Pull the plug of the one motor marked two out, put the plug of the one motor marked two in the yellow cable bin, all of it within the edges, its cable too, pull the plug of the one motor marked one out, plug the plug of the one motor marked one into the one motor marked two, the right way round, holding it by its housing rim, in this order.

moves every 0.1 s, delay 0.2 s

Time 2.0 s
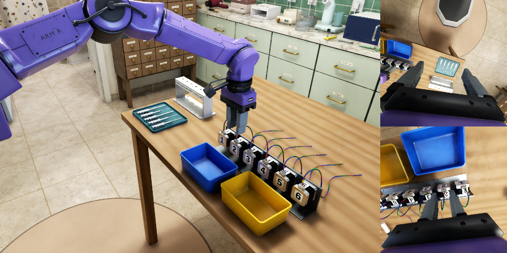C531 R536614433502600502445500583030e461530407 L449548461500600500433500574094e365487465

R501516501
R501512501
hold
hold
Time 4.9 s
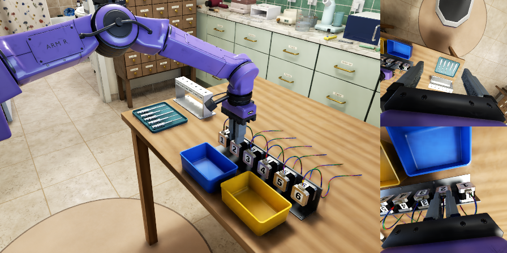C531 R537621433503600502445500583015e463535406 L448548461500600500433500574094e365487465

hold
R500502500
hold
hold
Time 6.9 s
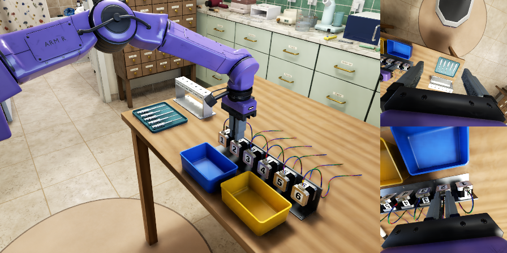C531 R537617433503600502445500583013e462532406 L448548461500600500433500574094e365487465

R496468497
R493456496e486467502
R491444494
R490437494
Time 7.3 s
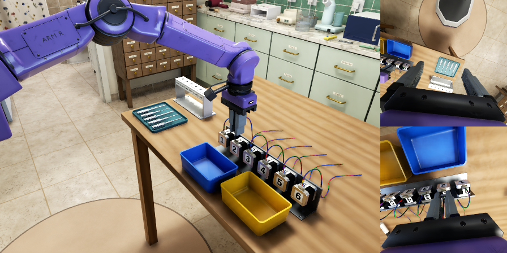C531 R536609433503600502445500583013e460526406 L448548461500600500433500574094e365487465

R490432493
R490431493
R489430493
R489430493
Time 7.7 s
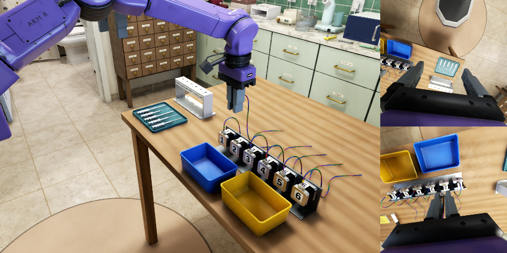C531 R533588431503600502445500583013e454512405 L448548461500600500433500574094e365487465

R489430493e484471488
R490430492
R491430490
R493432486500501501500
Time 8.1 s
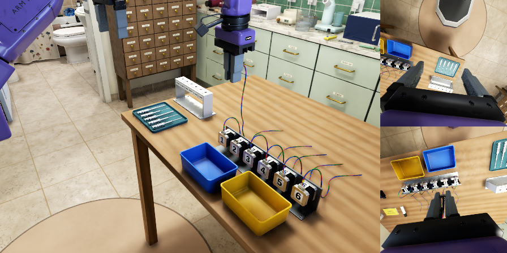C531 R530565428503600502445500583013e448502401 L448548461500600500433500574094e365487465

R496442480500505501500
R499453475499511500500
R503467472499517500500
R505477472500521500500
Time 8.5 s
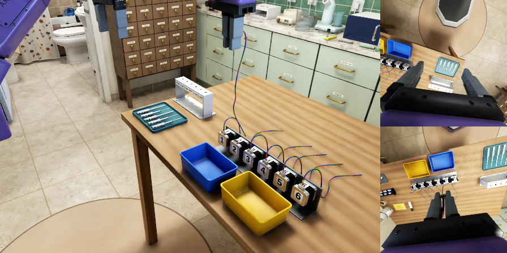C531 R528544423503600502449500586013e447496395 L448548461500600500433500574094e365487465

R507486471500523500500
R509492469500524500500
R510497468500524500500
R510501467500524500500e505500493
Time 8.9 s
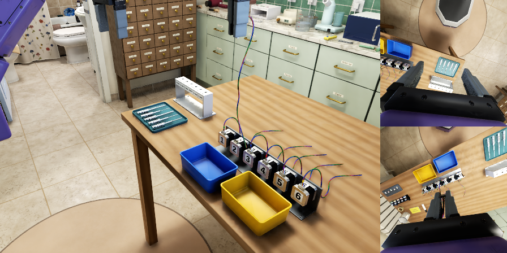C531 R530538414503600501471500596013e448494391 L448548461500600500433500574094e365487465

R510503469500524500500
R509505472499524500500
R508506475499524500500
R507508477499524500500
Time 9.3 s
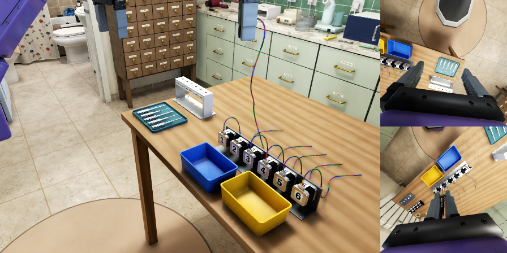C531 R533538403503600500498500600013e449494389 L448548461500600500433500574094e365487465

R507510478500523500500
R507513478500520500500
R508521477500514499500
R508529477
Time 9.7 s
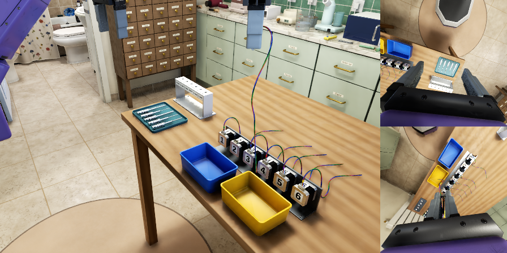C531 R536540396503600499524500597013e451495387 L448548461500600500433500574094e365487465

R506531481
R504527489
R501518495
hold
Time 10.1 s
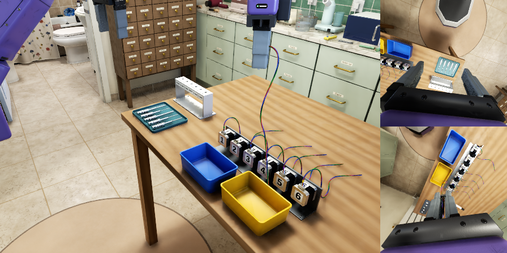C531 R538549389504600499530500595013e452496387 L448548461500600500433500574094e365487465

hold
hold
hold
hold
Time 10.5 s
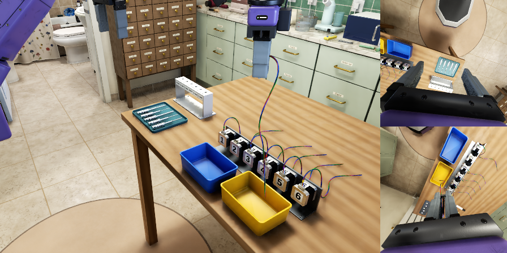C531 R538551389504600499530500595013e452496388 L448548461500600500433500574094e365487465

hold
hold
hold
hold
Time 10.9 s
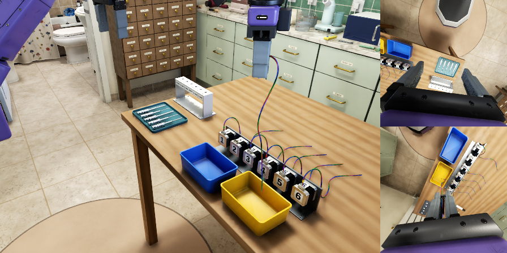C531 R538551389504600499530500595013e452496388 L448548461500600500433500574094e365487465

hold
hold
hold
hold
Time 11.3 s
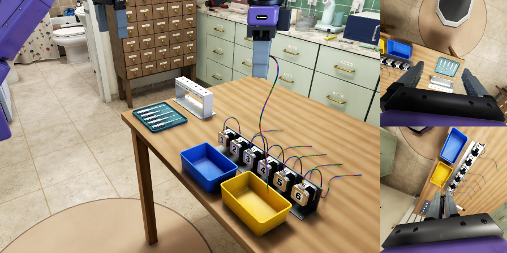C531 R538551389504600499530500595013e452496388 L448548461500600500433500574094e365487465

hold
hold
hold
hold
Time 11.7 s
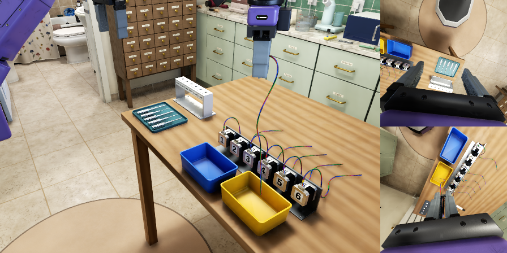C531 R538551389504600499530500595013e452496388 L448548461500600500433500574094e365487465

hold
hold
hold
hold
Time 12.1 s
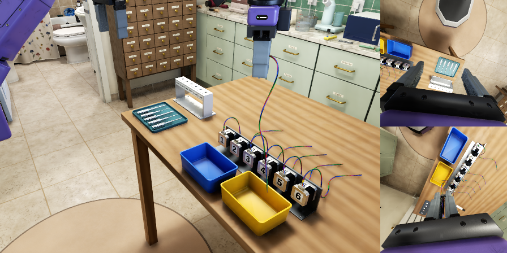C531 R538551389504600499530500595013e452496388 L448548461500600500433500574094e365487465

hold
hold
hold
hold
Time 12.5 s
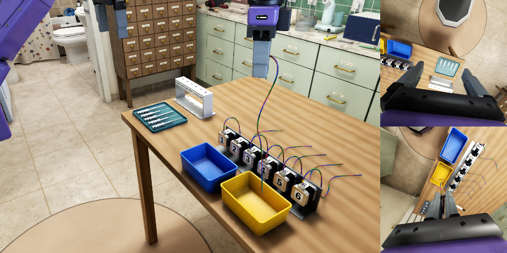C531 R538551389504600499530500595013e452496388 L448548461500600500433500574094e365487465

hold
hold
hold
hold
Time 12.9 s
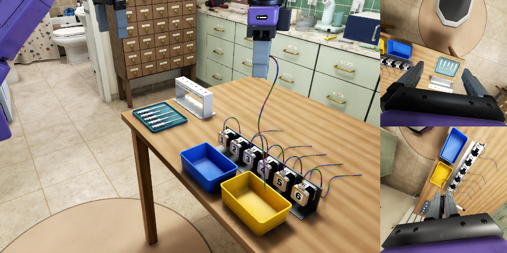C531 R538551389504600499530500595013e452496388 L448548461500600500433500574094e365487465

hold
hold
hold
hold
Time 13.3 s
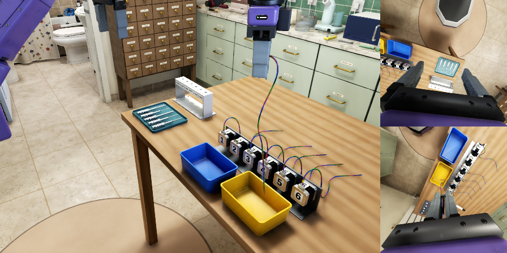C531 R538551389504600499530500595013e452496388 L448548461500600500433500574094e365487465

hold
hold
hold
hold
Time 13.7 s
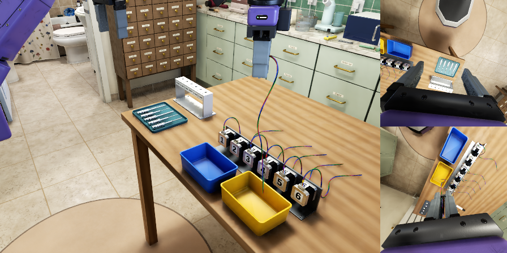C531 R538551389504600499530500595013e452496388 L448548461500600500433500574094e365487465

hold
hold
hold
hold
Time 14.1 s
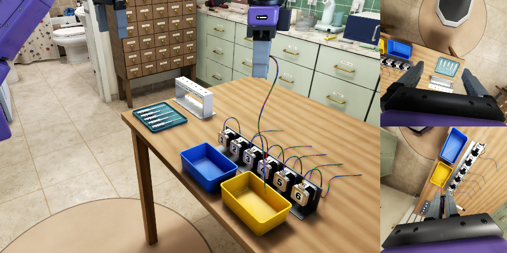C531 R538551389504600499530500595013e452496388 L448548461500600500433500574094e365487465

hold
hold
hold
hold
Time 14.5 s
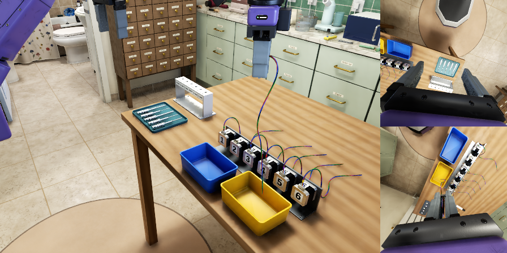C531 R538551389504600499530500595013e452496388 L448548461500600500433500574094e365487465

hold
hold
hold
hold
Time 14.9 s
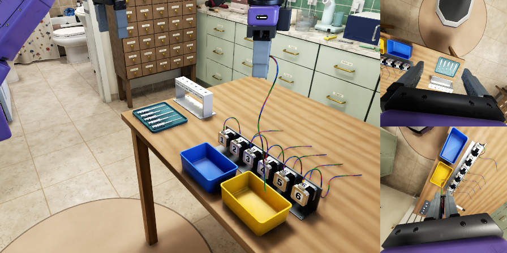C531 R538551389504600499530500595013e452496388 L448548461500600500433500574094e365487465

hold
hold
hold
hold
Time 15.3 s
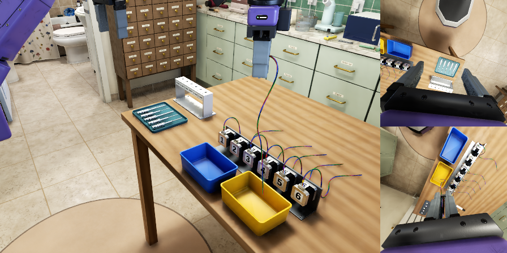C531 R538551389504600499530500595013e452496388 L448548461500600500433500574094e365487465

hold
hold
hold
R500509500
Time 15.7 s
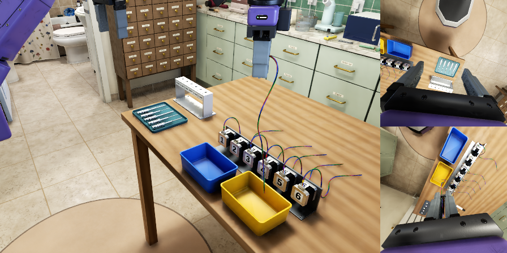C531 R538551389504600499530500595013e452496388 L448548461500600500433500574094e365487465

R500519500e501503505
R500533500e502507509
R500543500e503509511
R501552499500500500500e505512511
R502556497e508513509
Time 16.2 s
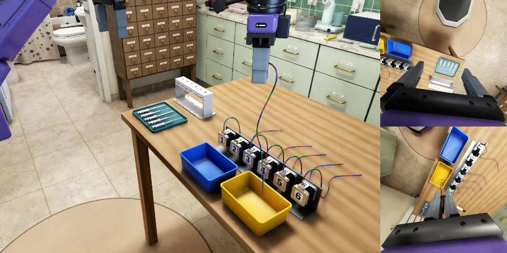C531 R538558389504600499530500595013e453498390 L448548461500600500433500574094e365487465

R503558495e511516507
R504559493e513517505
R505559492e514520504
R506559492e516522503
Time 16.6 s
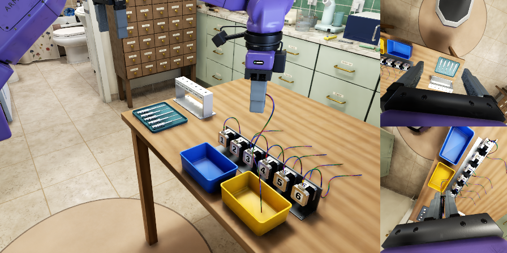C531 R539575388503600499530500595013e456503393 L448548461500600500433500574094e365487465

R506558492e516523501
R506558491e517525500
R506558491e517527499
R506558491e517529498
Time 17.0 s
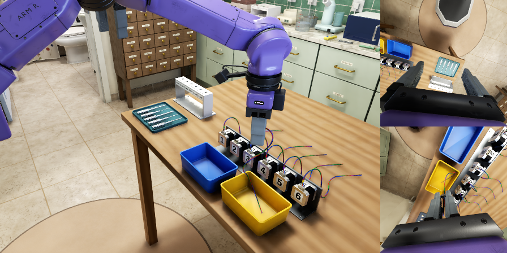C531 R541594386503600499530500595013e462512393 L448548461500600500433500574094e365487465

R506556492
R505553492
R505546494
R504539494
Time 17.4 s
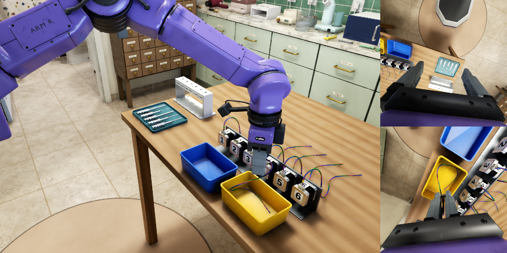C531 R543613383503600499530500595013e468522392 L448548461500600500433500574094e365487465

R504533495
R503531495
R503529496
R503529496
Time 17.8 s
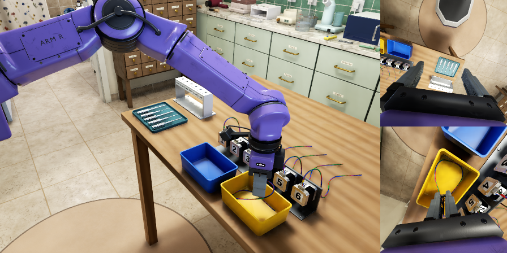C531 R544626381503600499530500595013e471530390 L448548461500600500433500574094e365487465

R503526497
R502523498
R501515499
hold
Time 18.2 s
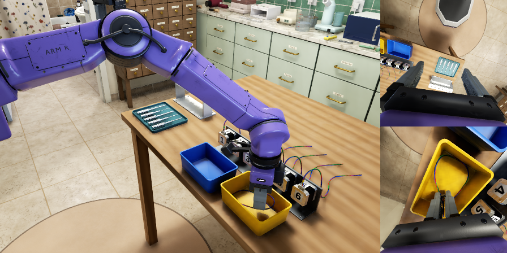C531 R545635379503600499530500595013e473537389 L448548461500600500433500574094e365487465

R500503501
hold
hold
R500501500500500500517
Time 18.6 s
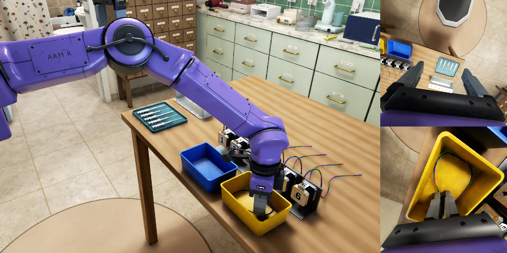C531 R545637379504600499530500595013e474538388 L448548461500600500433500574094e365487465

hold
hold
hold
hold
hold
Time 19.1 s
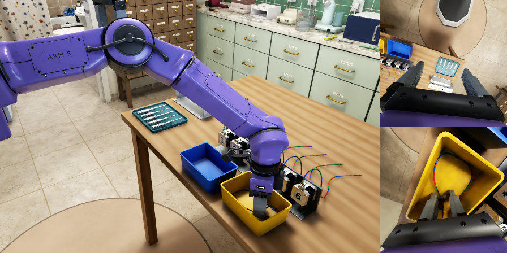C531 R545637379504600499530500595030e474538388 L448548461500600500433500574094e365487465

R500492500
R500482500e496485505
R500469500
R499461500
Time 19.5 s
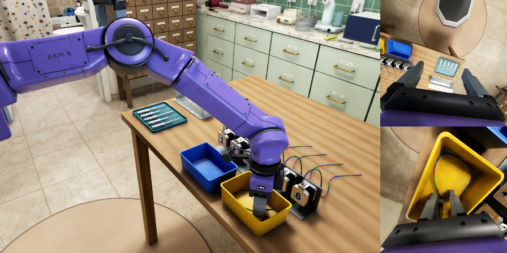C531 R546636379504600499530500595030e473536389 L448548461500600500433500574094e365487465

R500451500
R499445502
R497440509
R493441519500499501500e480463510
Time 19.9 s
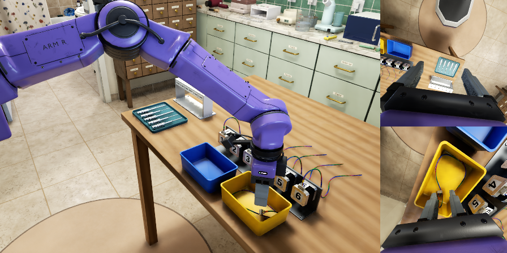C531 R546623380504600499530500595030e470526390 L448548461500600500433500574094e365487465

R491453528500492501500
R489470534500484501500
R486485543500478501500
R484493551500476500500
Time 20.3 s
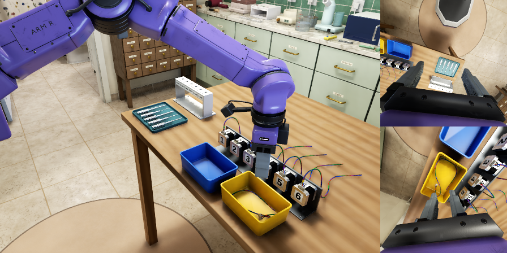C531 R544605386504600499526500596030e465516393 L448548461500600500433500574094e365487465

R482497558500475500500
R480498562500475500500
R479498563500474500500e482499523
R479498563500474500500
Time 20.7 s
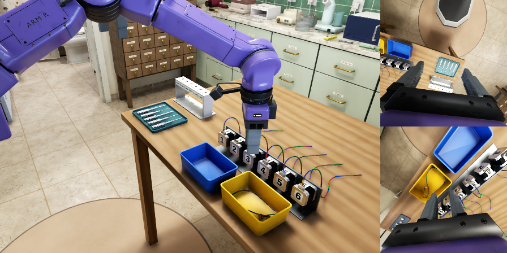C531 R539602402504600500500500600030e459514400 L448548461500600500433500574094e365487465

R479499563500474500500
R480499563500475500500
R482501558500475500500
R484504552500476500500
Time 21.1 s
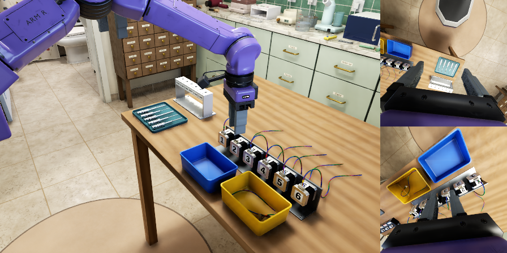C531 R532601423504600501471500596030e454515407 L448548461500600500433500574094e365487465

R489516545500481501500
R494529538500488501500
R499540527
R503542517501498500500
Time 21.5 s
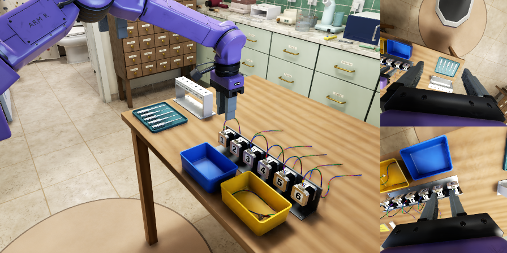C531 R527603440503600501448501585030e454521410 L448548461500600500433500574094e365487465

R504536508
R504527503
R502520501
R501516501
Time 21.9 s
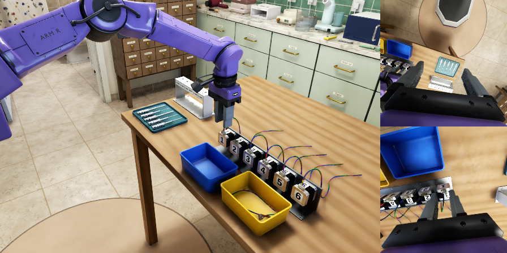C531 R528615445502600501445500583030e457530411 L448548461500600500433500574094e365487465

R501511500
hold
hold
R500501500
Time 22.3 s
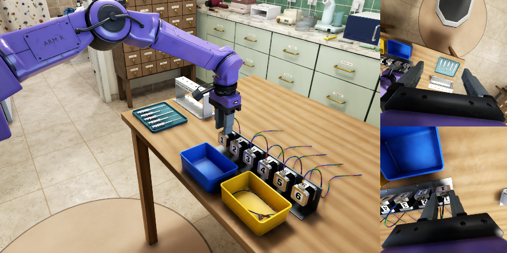C531 R529620446503600502445500583030e458533411 L448548461500600500433500574094e365487465

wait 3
R500502500
R500502500500500500485
hold
hold
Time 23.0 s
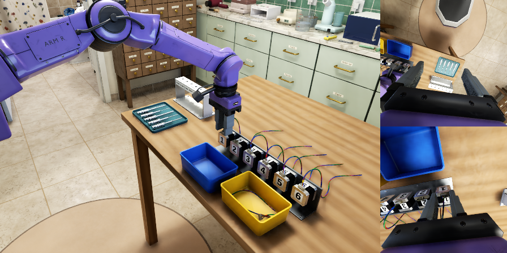C531 R529620446503600502445500583030e458533411 L448548461500600500433500574094e365487465

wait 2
R500502500
hold
R500503500
hold
R500502500500500500485
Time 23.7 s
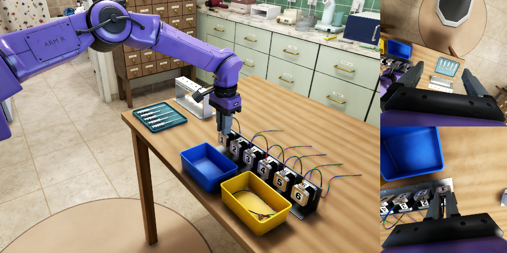C531 R529621446503600502445500583015e458533411 L448548461500600500433500574094e365487465

hold
hold
hold
hold
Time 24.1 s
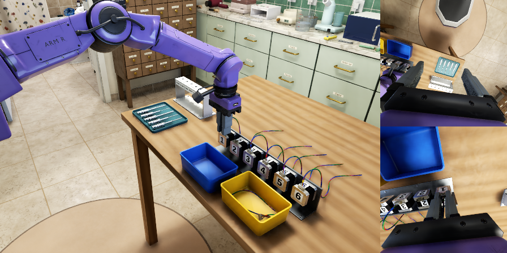C531 R529621446503600502445500583013e458534411 L448548461500600500433500574094e365487465

hold
R500500500
R500498500
R500496500
R500493500
R500490500
R500488501
hold
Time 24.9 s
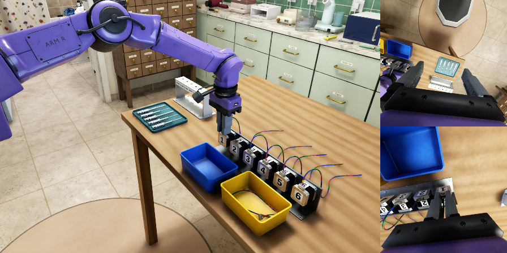C531 R529621446502600502445500583013e458533411 L449548462500600500433500574094e365487465

R499497500
R500501500e496498503
hold
hold
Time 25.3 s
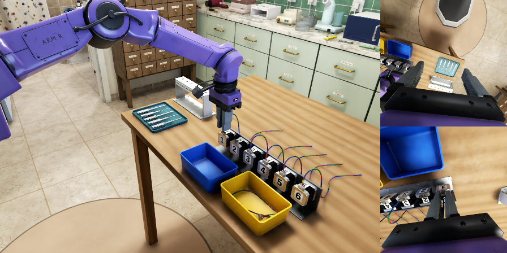C531 R529617446503600502445500583013e457531411 L448548461500600500433500574094e365487465

hold
hold
R504499494
R509498488
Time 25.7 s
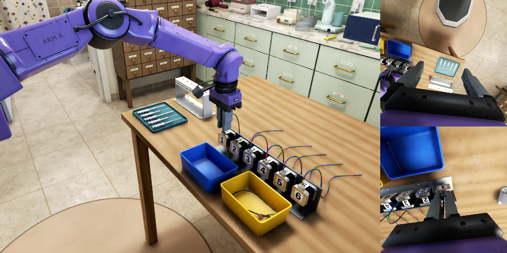C531 R529617446503600502445500583013e457532412 L448548461500600500433500574094e365487465

R515496479
R518497473
R518500472
R516504475
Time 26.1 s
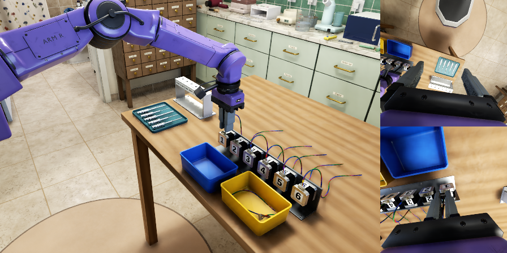C531 R532616442503600502445500583013e459531409 L448548461500600500433500574094e365487465

R511508483
R507509490
R503508496
hold
